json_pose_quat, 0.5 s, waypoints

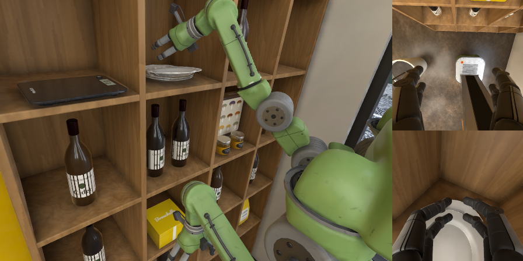R 727 76 1616, 84 19 -51, 35 -90 25, 20, tips 18 -18 147, 18 18 147, -18 18 146, -18 -18 147. L 345 199 1065, 0 0 -100, 0 -100 0, 126, tips 18 74 147, 18 -74 147, -18 -74 147, -18 74 147. Camera 32 519 1731, 66 -61 -45, -64 -76 9
{"right": {"position": [0.727, 0.076, 1.616], "rotation": [0.018, 0.839, 0.222, 0.496], "gripper": 0.020, "thumb": [0.018, -0.018, 0.147], "index": [0.018, 0.018, 0.147], "middle": [-0.018, 0.018, 0.146], "ring": [-0.018, -0.018, 0.147]}, "left": {"position": [0.345, 0.199, 1.065], "rotation": [0.001, 1.000, 0.000, -0.001], "gripper": 0.126, "thumb": [0.018, 0.074, 0.147], "index": [0.018, -0.074, 0.147], "middle": [-0.018, -0.074, 0.147], "ring": [-0.018, 0.074, 0.147]}}

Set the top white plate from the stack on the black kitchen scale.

{"right": {"position": [0.646, 0.060, 1.635], "rotation": [0.169, 0.700, 0.443, 0.534]}, "left": {"position": [0.346, 0.198, 1.065], "rotation": [0.000, 1.000, 0.000, 0.000]}}
